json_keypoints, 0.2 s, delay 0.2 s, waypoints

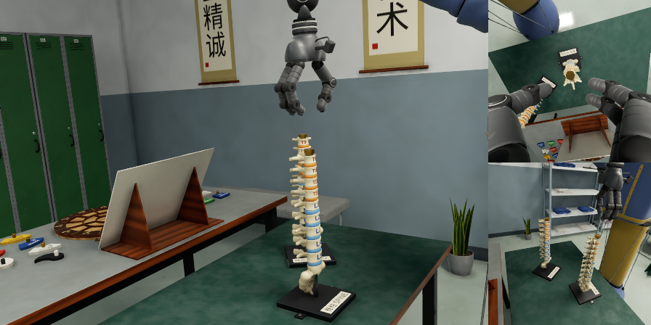R 588 156 518, 0 0 -100, 53 85 0, 61, tips 0 -42 168, 15 41 169, -15 41 169. Base. Camera 304 1236 596, 39 -90 -18, -92 -38 -7
{"arm": {"points": [588.8, 155.7, 638.4, 566.9, 121.3, 518.6, 609.7, 189.9, 518.3], "thumb": [0.0, -42.3, 167.7], "index": [15.2, 41.2, 168.7], "middle": [-15.2, 41.0, 169.0]}, "base": [0.0, 0.0, 0.000]}

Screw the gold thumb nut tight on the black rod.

{"done": true}
